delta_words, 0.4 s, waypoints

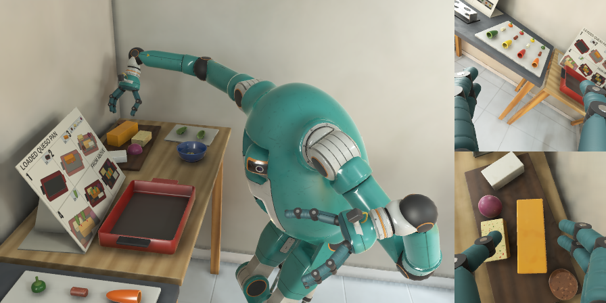R -401 688 1712, -20 82 -54, -94 0 35, 73, tips 0 -46 145, 12 44 147, -12 44 147. L 167 570 723, -93 37 0, -16 -41 90, 126, tips 0 75 145, 12 -74 147, -12 -74 147. Base. Camera 824, 2 45 89, 100 -3 0

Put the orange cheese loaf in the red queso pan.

R left 9 down 78 near 22 tipaway 0 open 1t500499500i500500500m500500500 L right 0t500500500 B500500500
